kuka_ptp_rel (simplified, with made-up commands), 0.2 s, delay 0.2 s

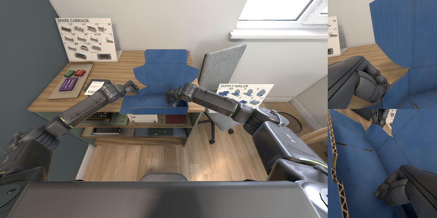R joints 57 33 -74 96 44 -51 28, 556 -32 814, 8 6 -100, 78 62 10, 0, tips 11 41 102, 18 40 105, 4 41 104, -11 42 102, -23 44 92. L joints 43 47 -56 97 35 -33 72, 616 158 857, 26 -56 -78, -97 -15 -21, 0, tips 10 -38 100, 17 -35 103, 4 -42 105, -11 -42 102, -23 -44 92. Torso joints 680. Base. Head 0 54. Camera 125 1 1340, 58 0 -81, 0 -100 0

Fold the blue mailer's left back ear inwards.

R: GRIP(0.1)
L: PTP_REL {A1 -1.27, A2 -4.26, A3 0.27, A4 1.14, A5 -4.93, A6 -3.80, A7 2.13}
L: SET_thumb({thumb_x -2.3, thumb_y 15.0, thumb_z 6.0})
L: SET_index({index_x 1.8, index_y -6.0, index_z 2.5})
L: SET_middle({middle_x -0.5, middle_y -0.7, middle_z 2.9})
L: SET_ring({ring_x 0.0, ring_y 4.2, ring_z -0.1})
L: SET_little({little_x 0.0, little_y 4.5, little_z 0.0})
